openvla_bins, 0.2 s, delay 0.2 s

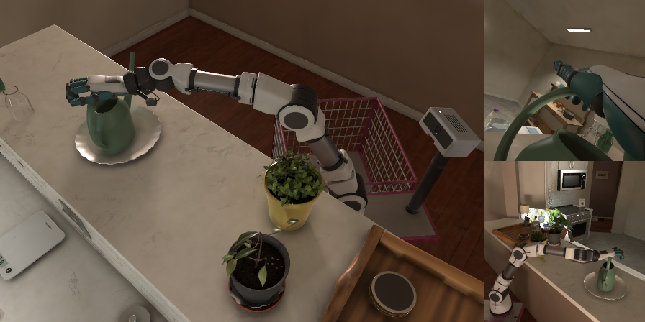R -429 -137 1039, -67 64 38, -70 -38 -61, 0, tips 65 96 80, 23 79 105, 5 83 111, -13 78 106. Camera 840, 0 -66 -75

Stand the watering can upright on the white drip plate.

127 121 119 126 124 131 0 130 127 127 128 128 128 128 128 128 128 128 128
